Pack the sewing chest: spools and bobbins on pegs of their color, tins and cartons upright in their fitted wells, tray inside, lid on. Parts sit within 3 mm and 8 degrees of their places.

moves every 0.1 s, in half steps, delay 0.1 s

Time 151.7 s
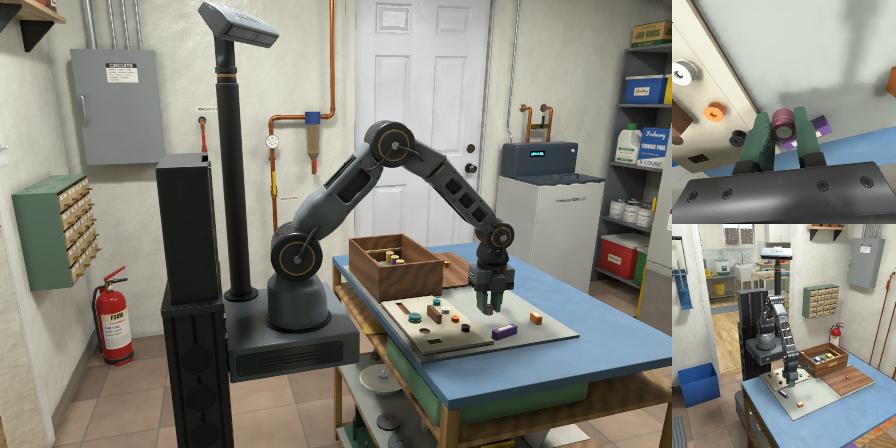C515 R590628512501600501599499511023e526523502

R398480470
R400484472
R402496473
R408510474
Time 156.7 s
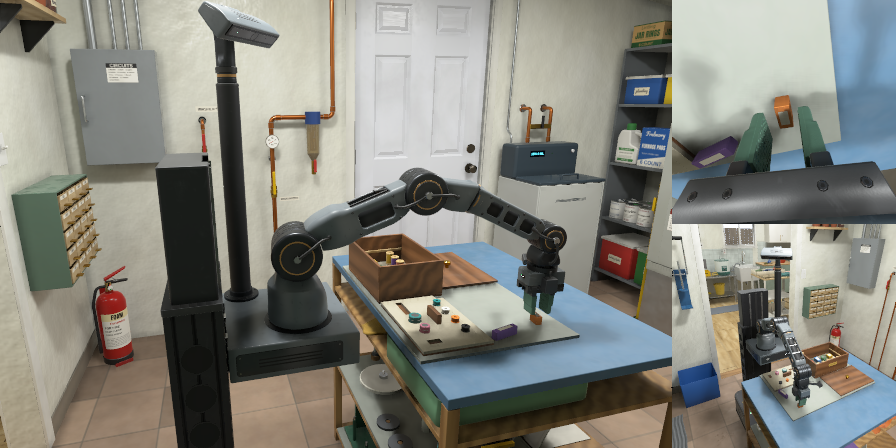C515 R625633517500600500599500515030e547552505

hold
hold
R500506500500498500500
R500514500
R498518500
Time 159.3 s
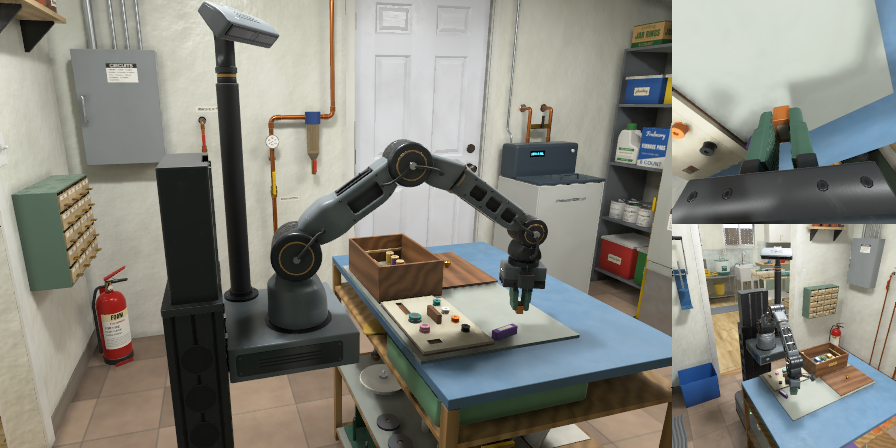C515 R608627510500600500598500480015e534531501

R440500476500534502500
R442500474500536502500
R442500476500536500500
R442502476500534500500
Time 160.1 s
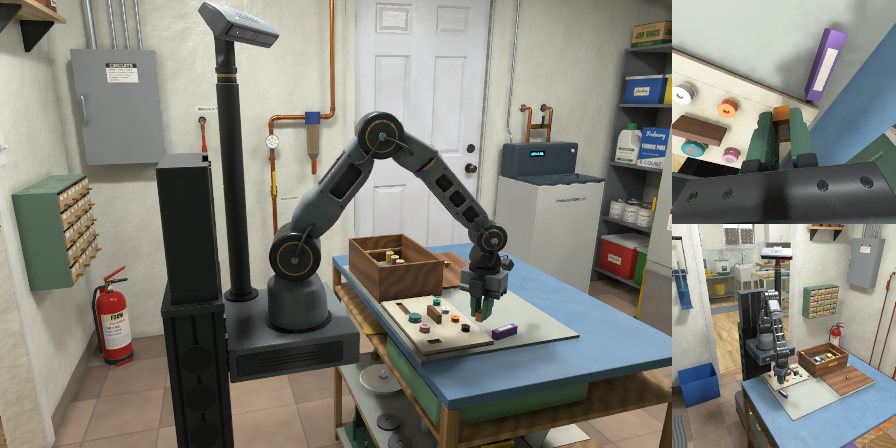C515 R583627500500600500576500435015e521519497

R442500474500534500500
R442502476500534500500
R442502476500534500500
R442504476500534502500
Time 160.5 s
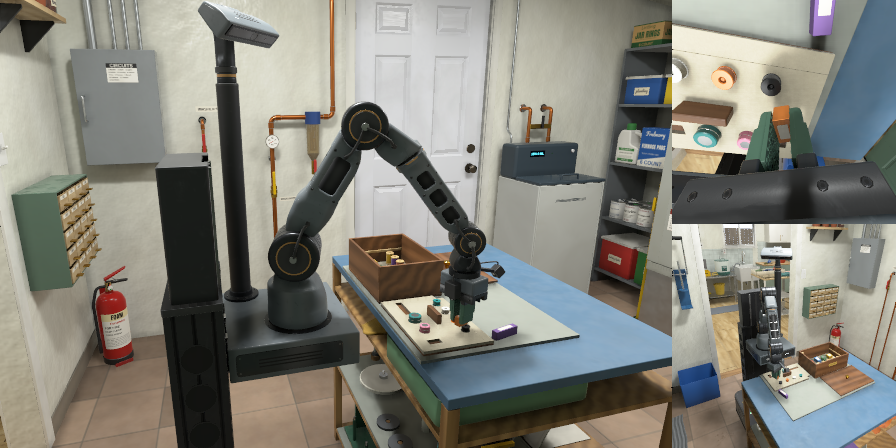C515 R570627495500600500556500417015e513514494

R444508476500532502500
R453514481500528500500
R464518485500522500500
R480520491500512502500
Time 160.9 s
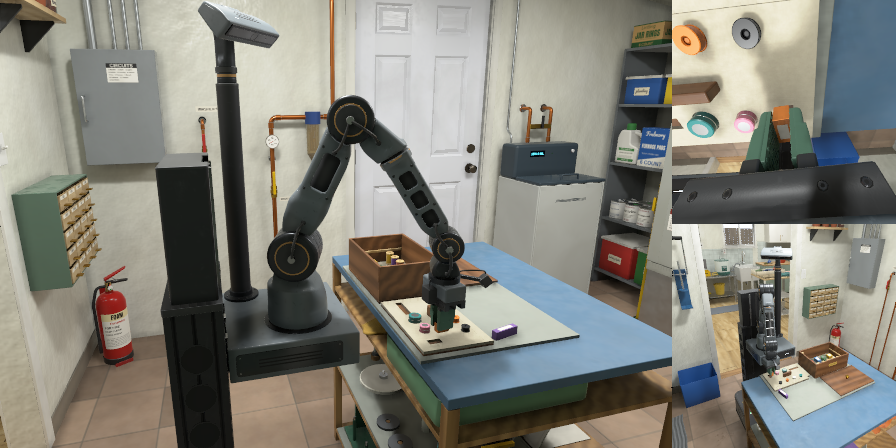C515 R558629490500600500534500406015e507511493

R493518496498504500500
R499512498498502500500
hold
hold
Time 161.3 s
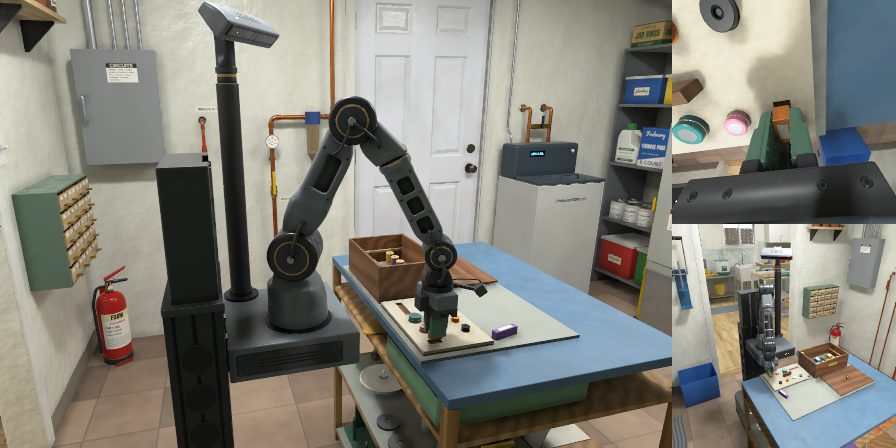C515 R555633488500600500528500404015e508512492

R500500500
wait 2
R500504500502500500500
R500508500
R500512500502502500500
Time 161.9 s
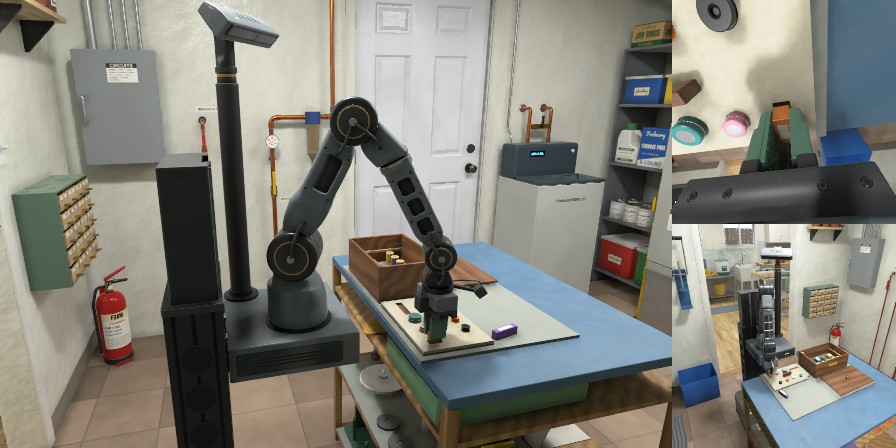C515 R555633488500600500528500404015e509512492

R500512502
R500510500
R500508500
hold
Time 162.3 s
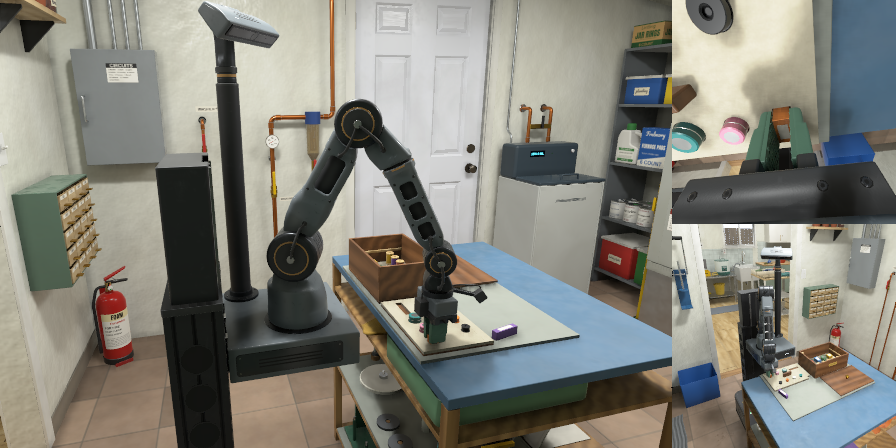C515 R555636488500600501527501404015e511513491

hold
R500502500500500500511
hold
hold
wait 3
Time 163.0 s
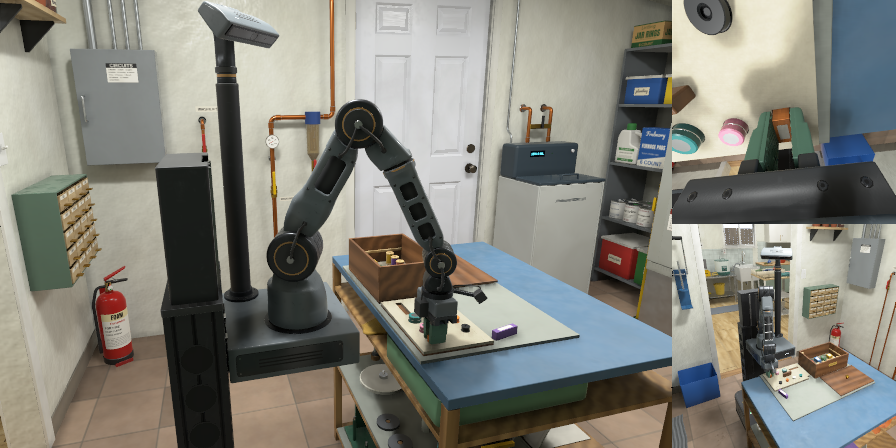C515 R555636488500600501527501404021e511513491

R500496500
R502482500
R506468501500498498504
R525466506501496496500
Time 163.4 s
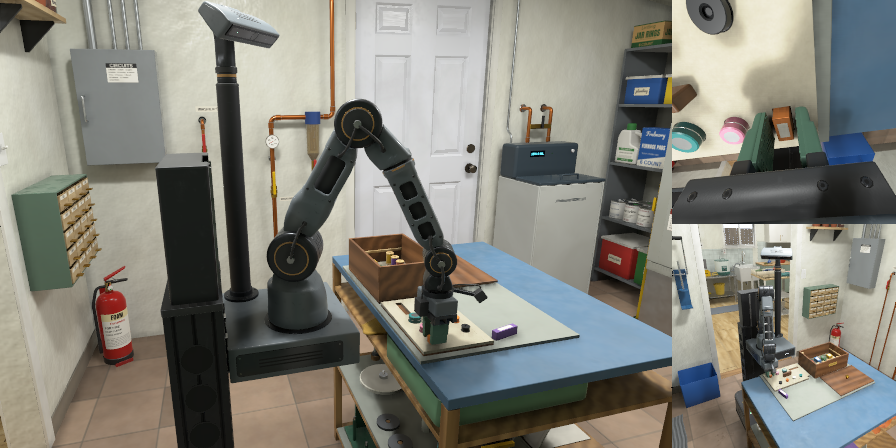C515 R555635488500600501527501404026e510513492

R548476513501492496500
R572490519501490496500
R587498523504488493500
R595502525504486491500
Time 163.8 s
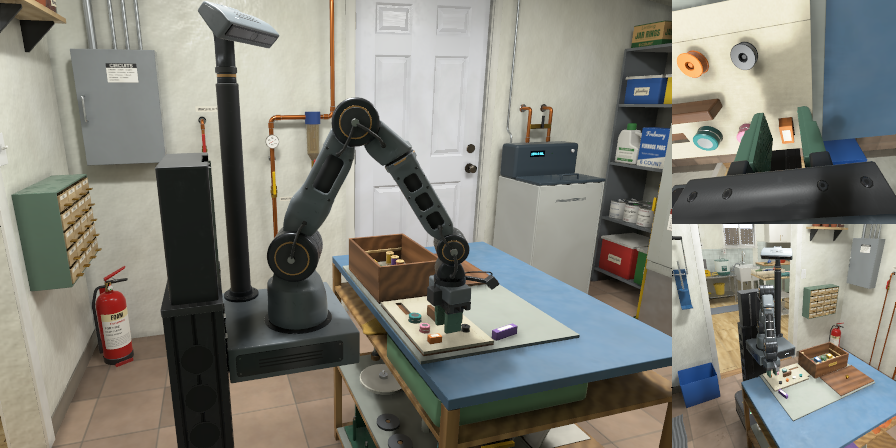C515 R568629492503600502533501406030e514514493

R595504525502484490500
R592504526504486493500
R589504525504488493500
R573504519504488493500
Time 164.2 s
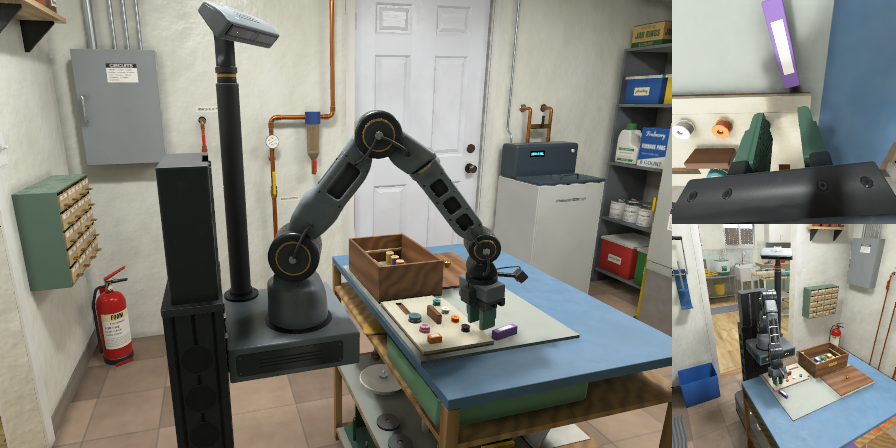C515 R586630496508600505542501409030e522520494

R556504515501492494500
R533506508501496496500
R516510504
R506508501
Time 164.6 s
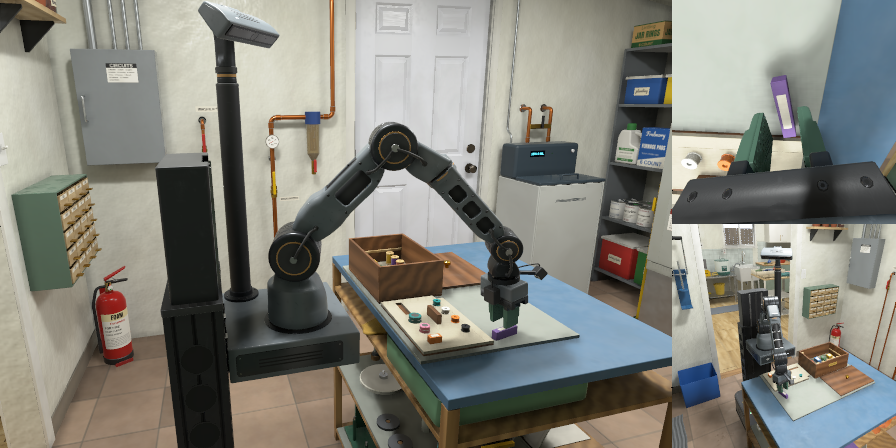C515 R599631500511599507548501412030e529526495

R502506500
hold
hold
hold
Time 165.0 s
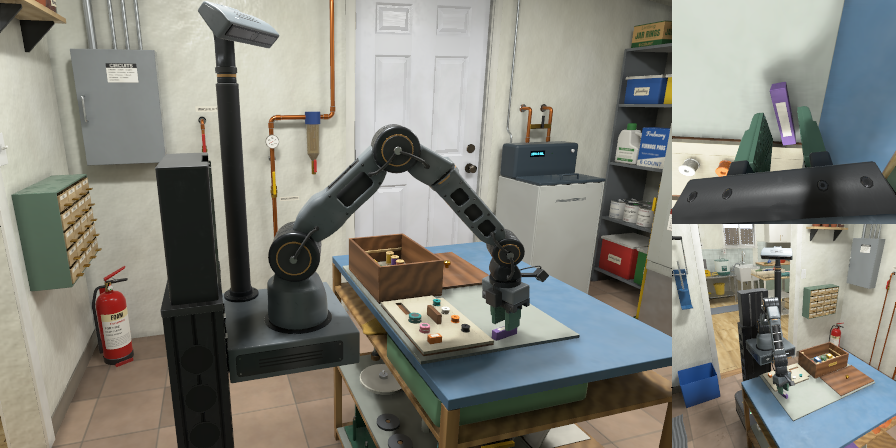C515 R600633500512599507548500412030e530526495

R498506500
R498512500500500498500
R500516500
R500516500
R500512500
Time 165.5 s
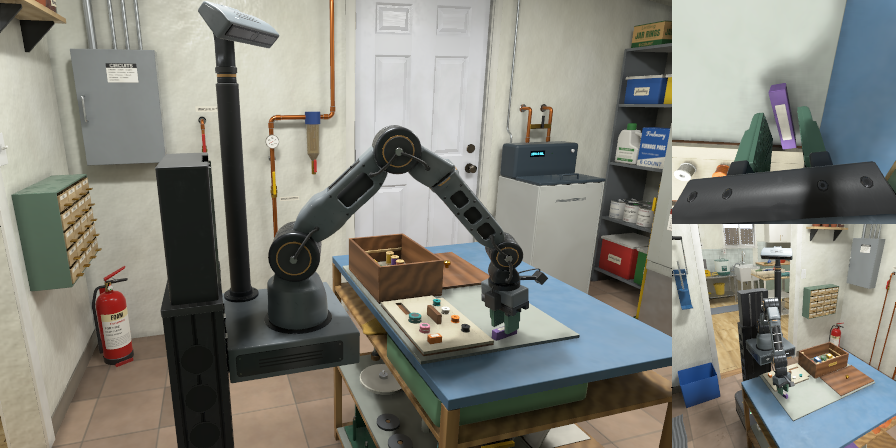C515 R600635500513599507548500412030e531528495

R500506500
R500504500
hold
R500500500500500500470
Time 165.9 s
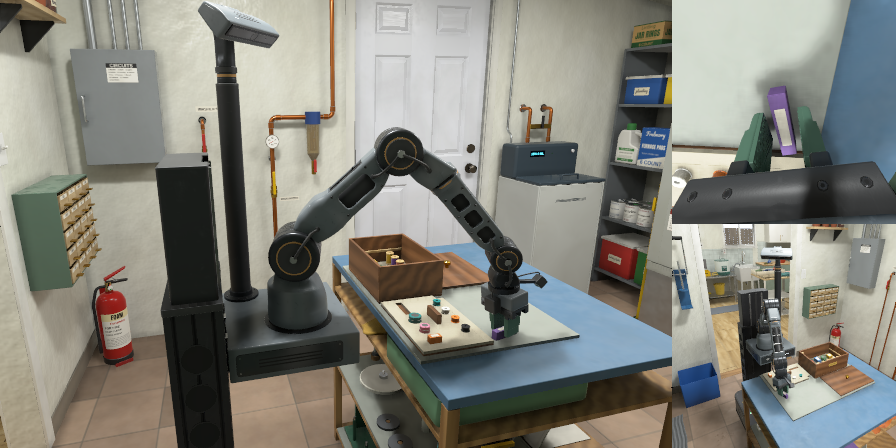C515 R600637500513599507548500412030e532528495

hold
hold
hold
hold
hold
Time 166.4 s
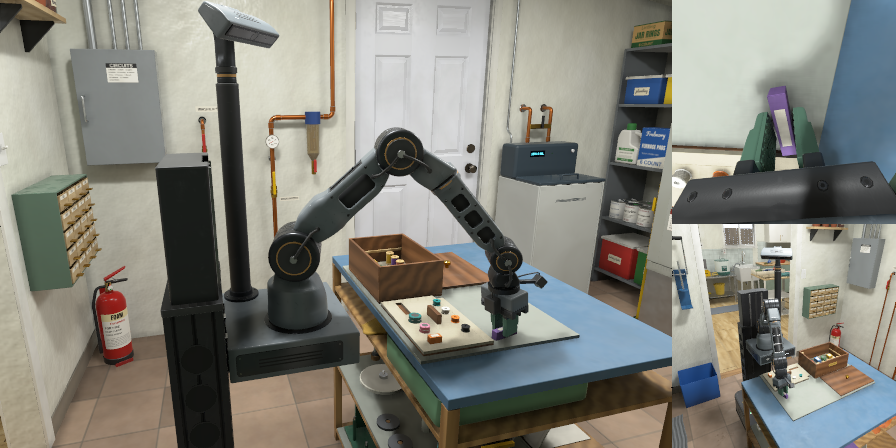C515 R600637500513599507548500412017e532528495

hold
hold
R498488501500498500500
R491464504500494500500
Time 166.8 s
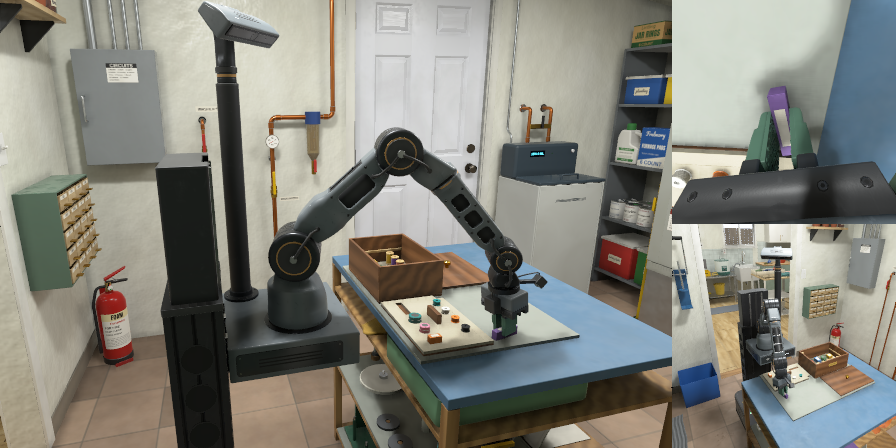C515 R599636500513599507549500413015e531528495

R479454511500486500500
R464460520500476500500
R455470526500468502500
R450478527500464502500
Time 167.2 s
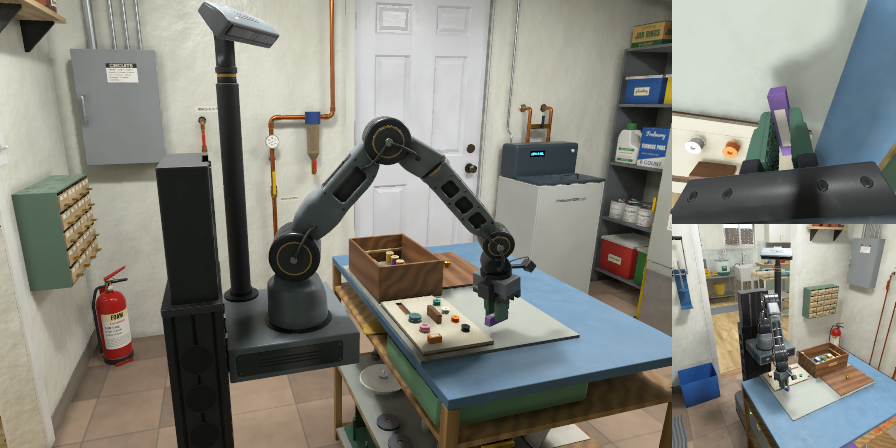C515 R592627504511599509563500422015e523521496

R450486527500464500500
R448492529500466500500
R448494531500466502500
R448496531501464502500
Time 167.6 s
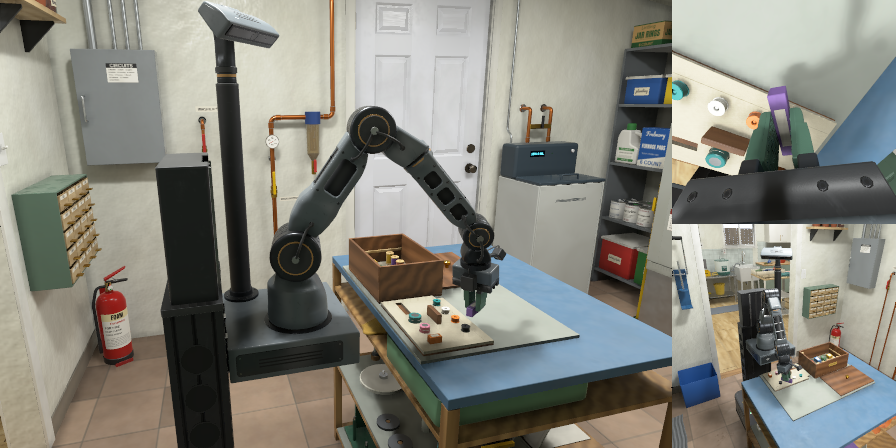C515 R582625510509599511579500439015e517517498

R448498529502464500500
R446498528500464500500
R446496530500464500500
R448496531500466500500
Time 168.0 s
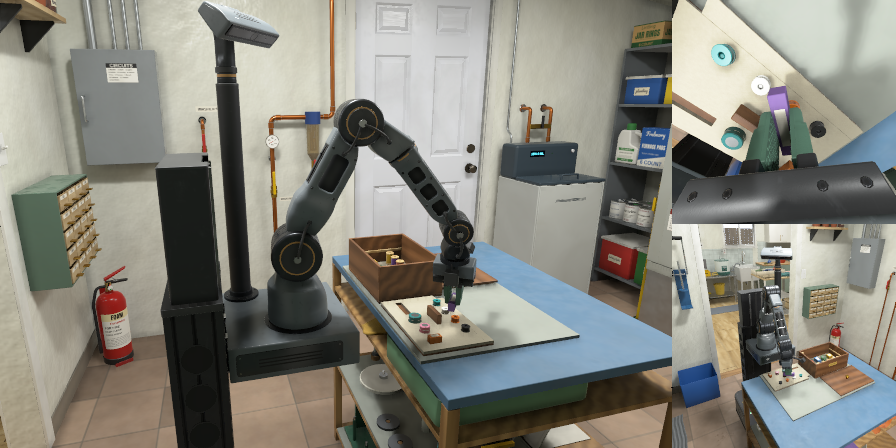C515 R570624516506599513593500464015e511513500

R448498529500466500500
R448498529500464502500
R446500528500464502500
R446502528500464500500
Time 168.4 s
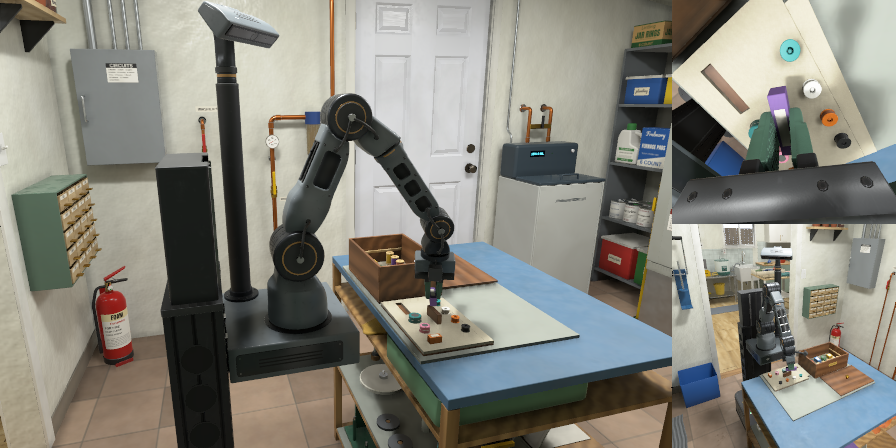C515 R559624523502599514600500490015e504510502

R448506529502464500500
R448510527501466502500
R455518524500470500500
R465528518500476500500
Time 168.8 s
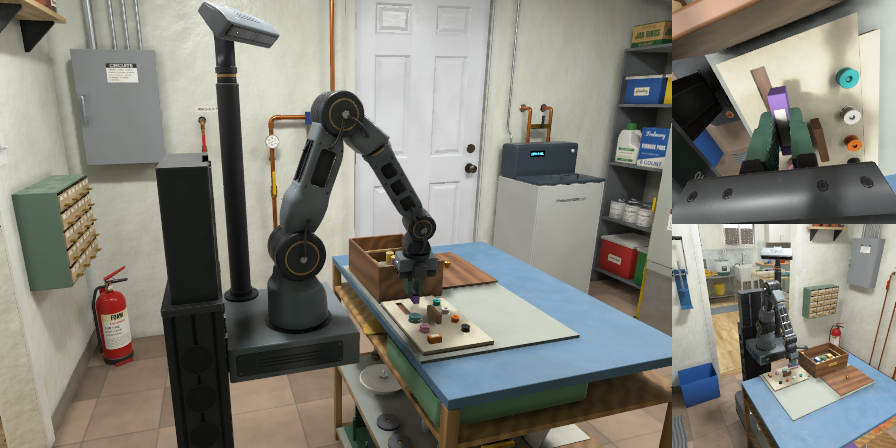C515 R547625529498599514598500517015e499509503

R479530511500484500500
R490526506500492500500
R498516501
R500508500
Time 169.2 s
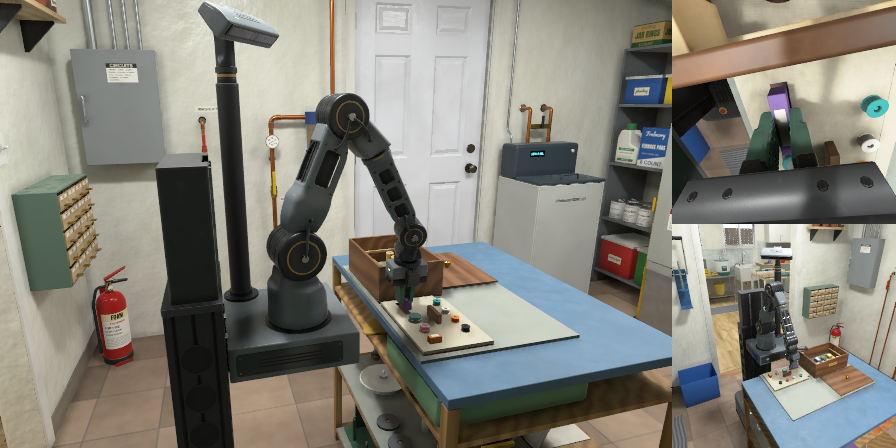C515 R543632532496599513596500528015e502510506

hold
hold
hold
R502504499
R502508499501500502500
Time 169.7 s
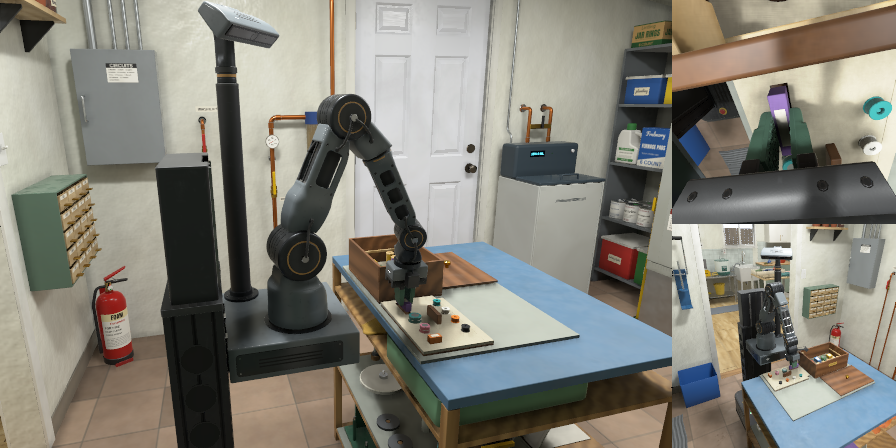C515 R543632532496599514596500527015e504511507

R500512498
R500512500500500500500
R500510500
R500508500
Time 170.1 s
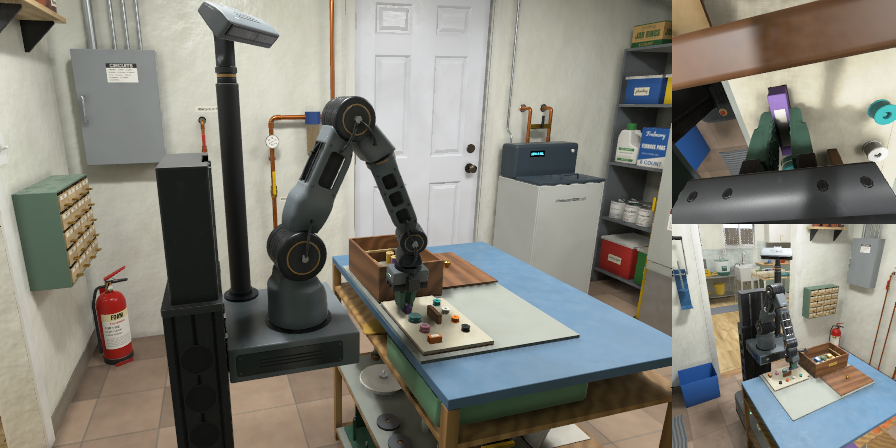C515 R543635532496599514596500527015e506512507

hold
hold
R500502500500500500511
hold
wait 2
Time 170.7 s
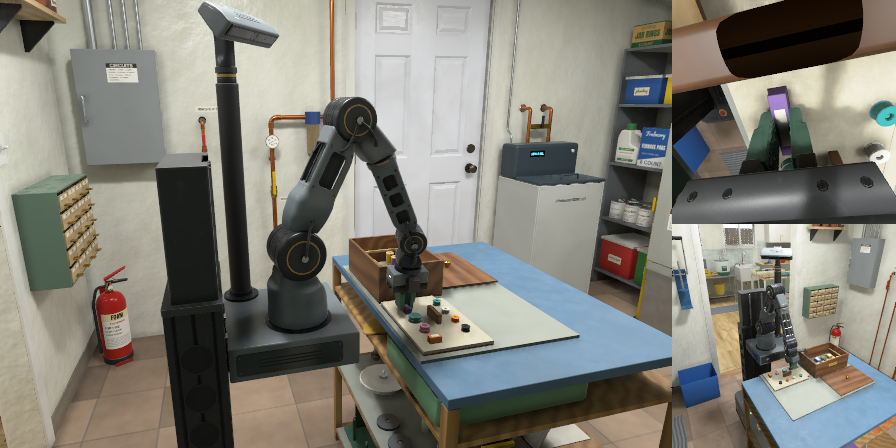C515 R543635531496599514596500527015e506512508

hold
hold
R500496500
R502478499498500500500
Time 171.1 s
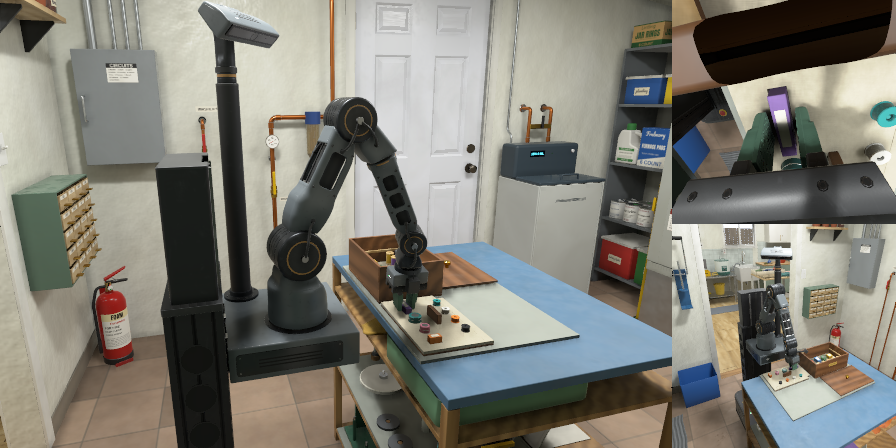C515 R543636531496599514596500527026e507512508

R506458493
R519454482494500499500
R536462468490500498500
R552480453488500497500
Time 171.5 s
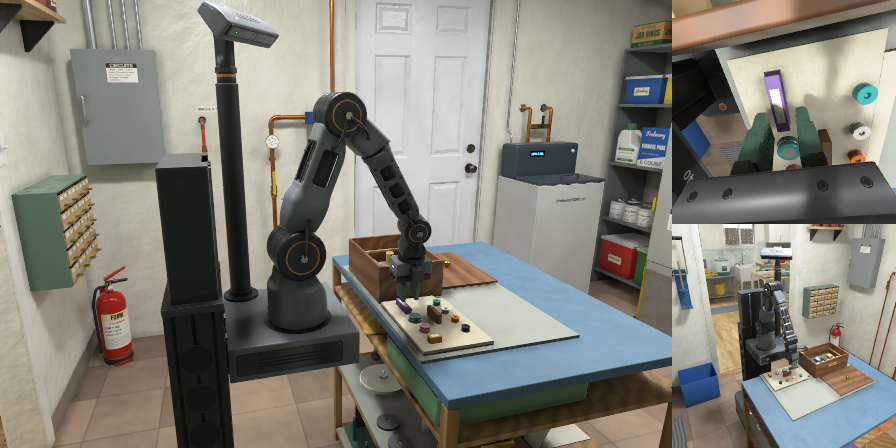C515 R546627529497599511596500527026e501510505

R560498446487500495500
R554508453487500495500
R539510464490500498500
R524510477494500499500
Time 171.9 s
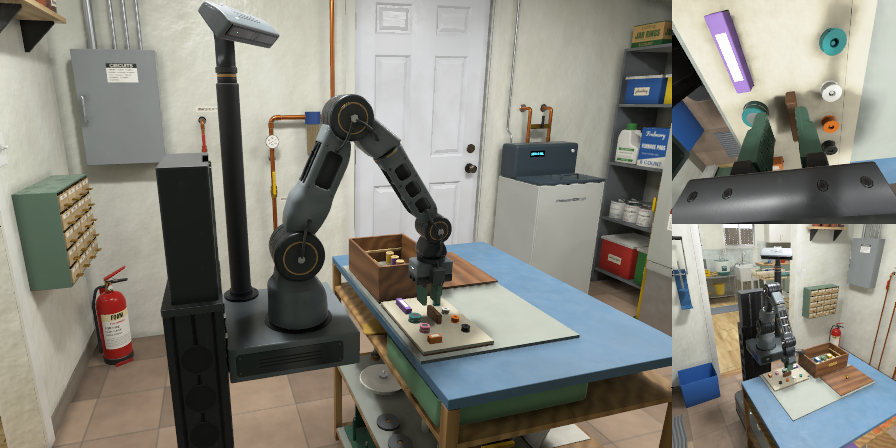C515 R558627518499600502596500527026e505511503

R513510489
R505508497
R502504499
R500502500
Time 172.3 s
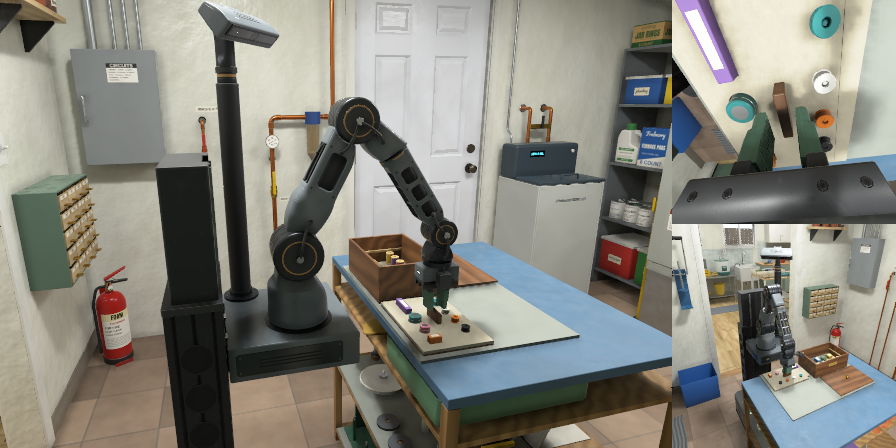C515 R560629516500600500596500527026e508512502

hold
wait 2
R500508500
R500514500
R500518500
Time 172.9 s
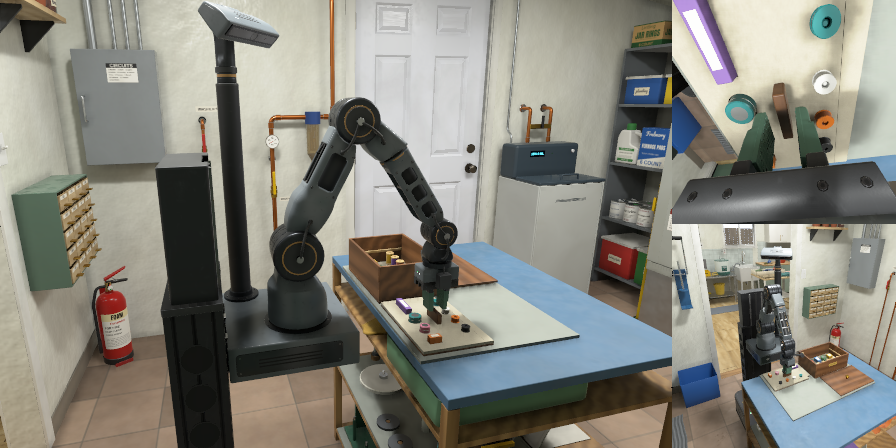C515 R560630516500600500596500527026e510513503

R500520500
R500522500
R500520500
R500514500
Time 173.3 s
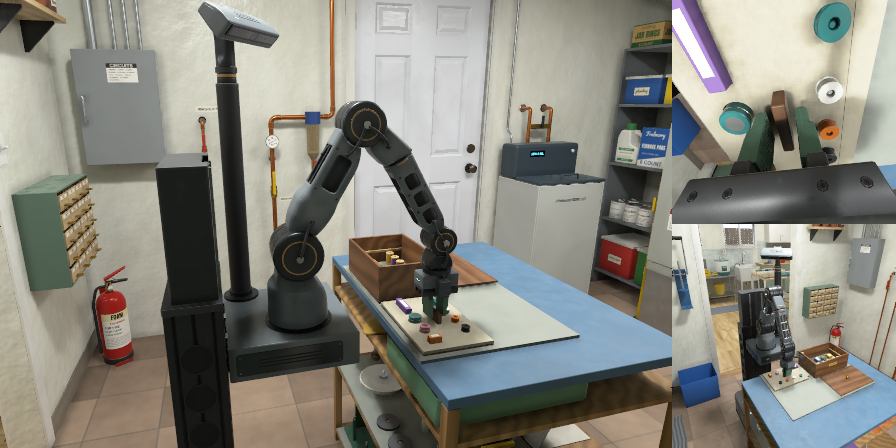C515 R560634516500600500596500527026e512514504

R500508500
hold
hold
R500500500500500500474
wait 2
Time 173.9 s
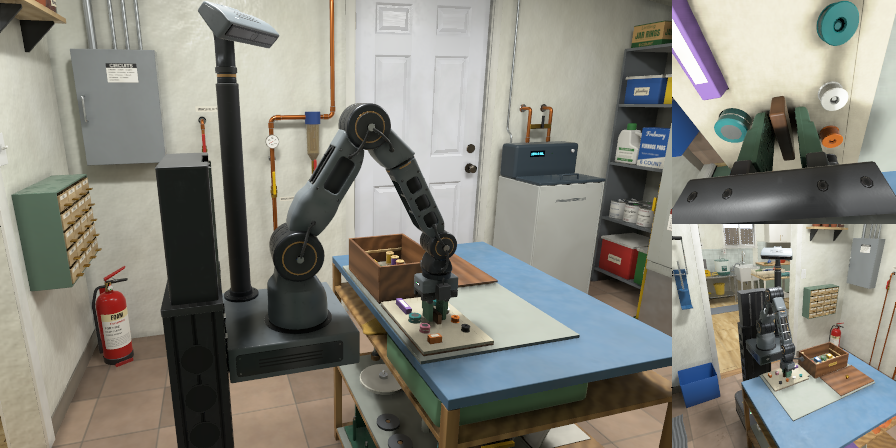C515 R560636516500600500596500527026e514515504

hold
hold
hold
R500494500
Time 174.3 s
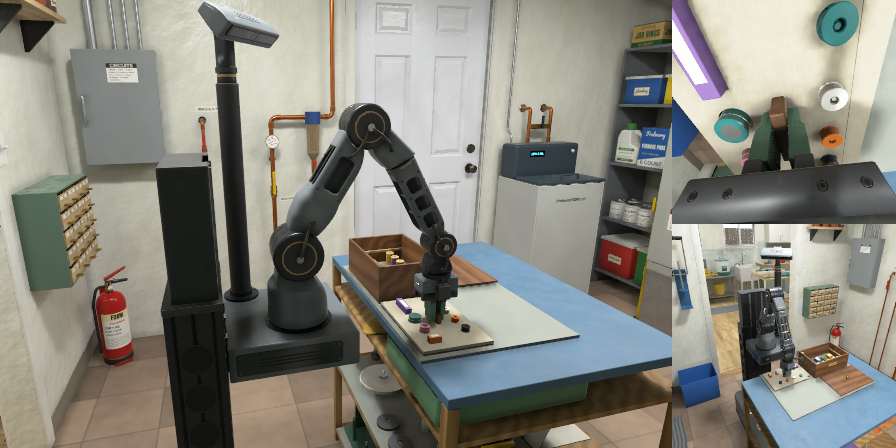C515 R560636516500600500596500527012e514515504

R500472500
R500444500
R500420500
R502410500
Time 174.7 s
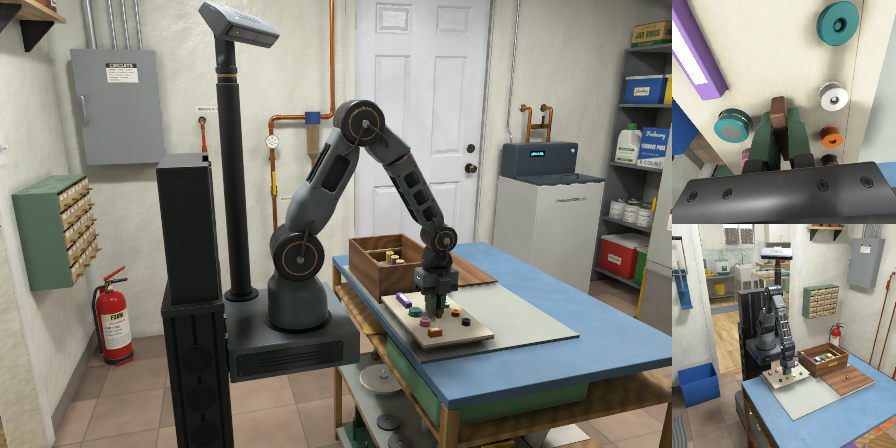C515 R560630516500600500596500527012e509513503

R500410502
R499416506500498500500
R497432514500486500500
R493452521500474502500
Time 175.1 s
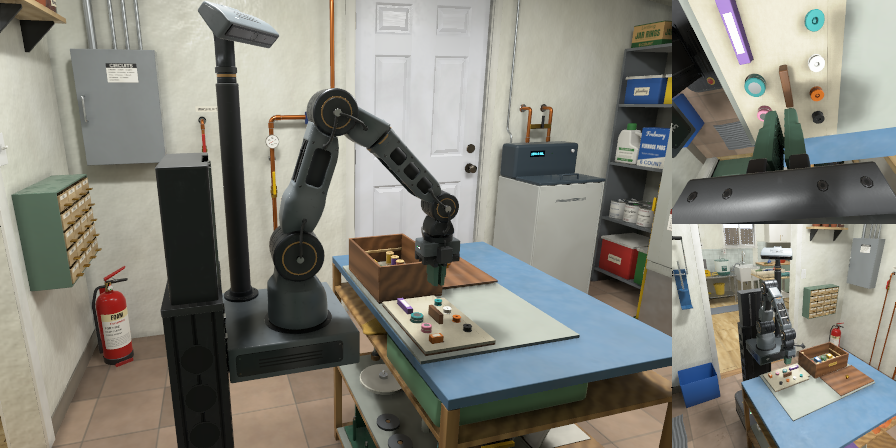C515 R560608517500600501596499529000e493507499

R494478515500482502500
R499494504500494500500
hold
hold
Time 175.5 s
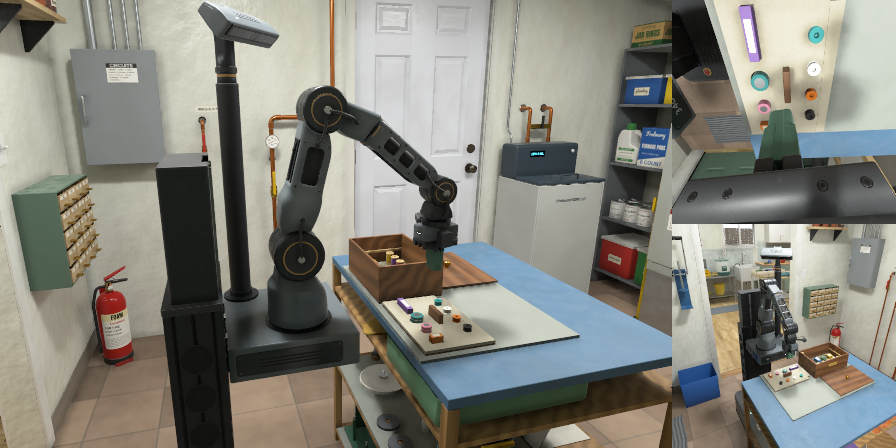C515 R559604519500600500592500540000e491506499

R506514491500504500500
R512532482500508500500
R510558486500514500500
R504580493500518500526
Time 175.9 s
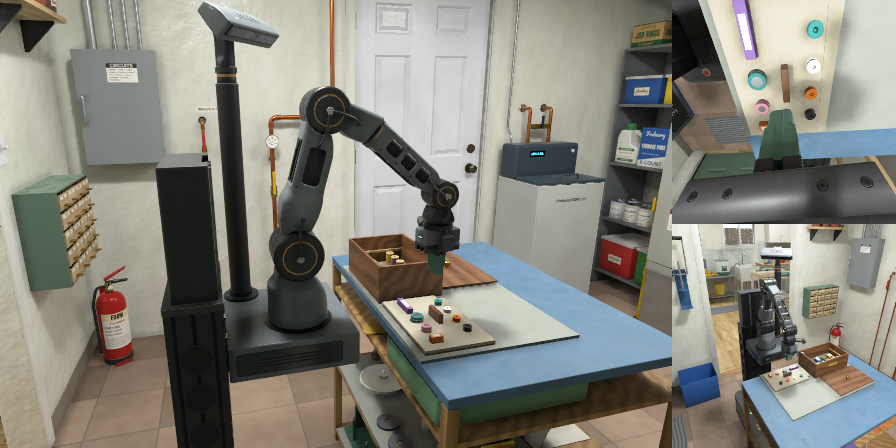C515 R561609517500600500593500536000e497508500

R503582497500514500500
R502570499
R500548500500502500500
R498528500
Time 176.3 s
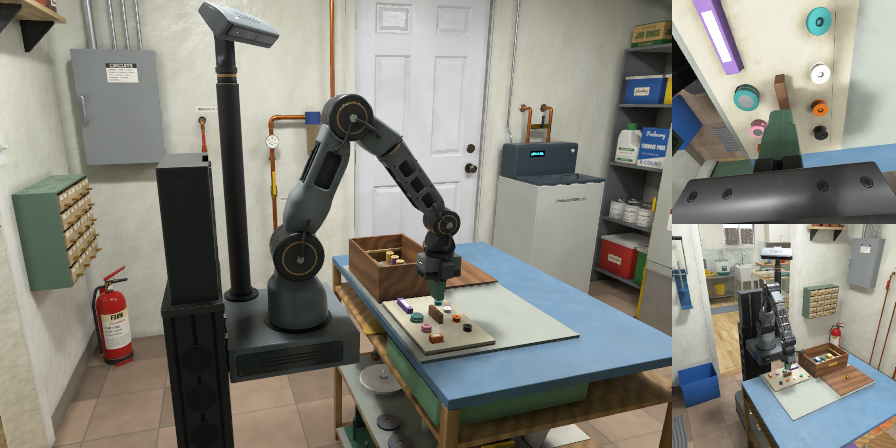C515 R561624516499600500596501528002e506511502

R500514500
R500506500
hold
hold
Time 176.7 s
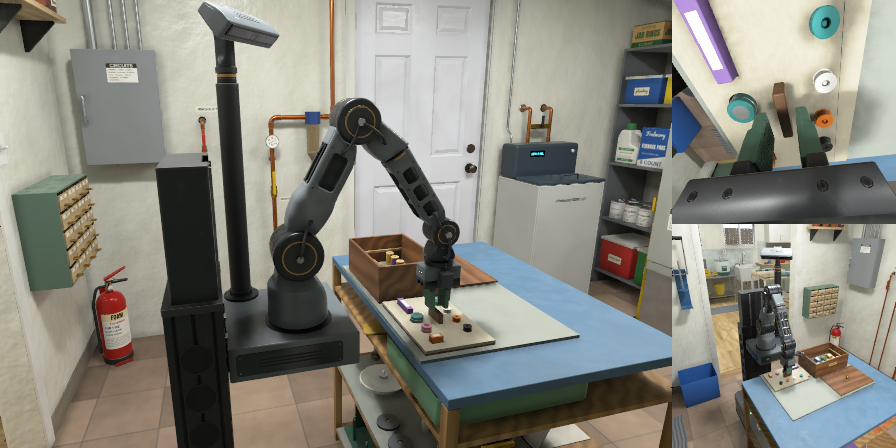C515 R561628516499600500596500527026e509513503

hold
R500506500
R500514500
R502520500500500498500
R500522500
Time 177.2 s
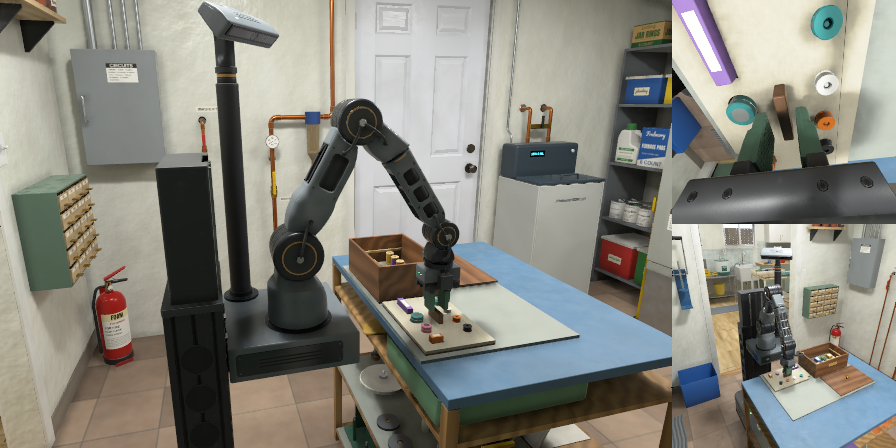C515 R561630516499600500596500527026e510513503

R500522500
R500520500
R500514500
R500508500
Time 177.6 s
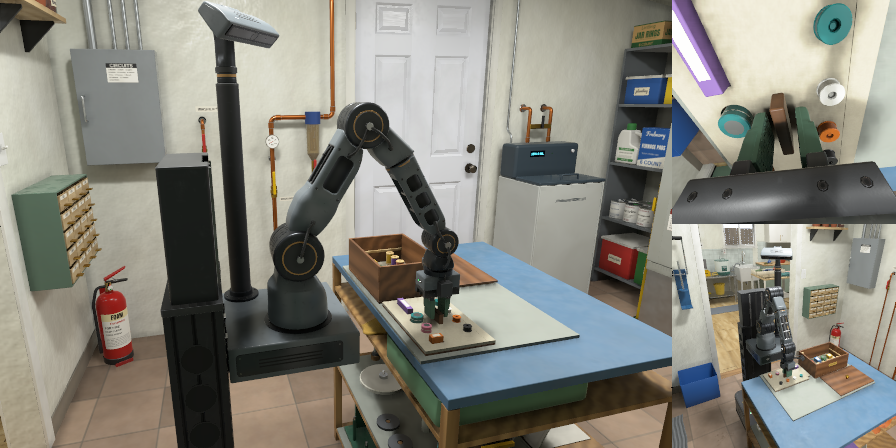C515 R561635516500600500596500527026e514515504

hold
R500500500
R500500500500500500474
hold
R500500500
hold
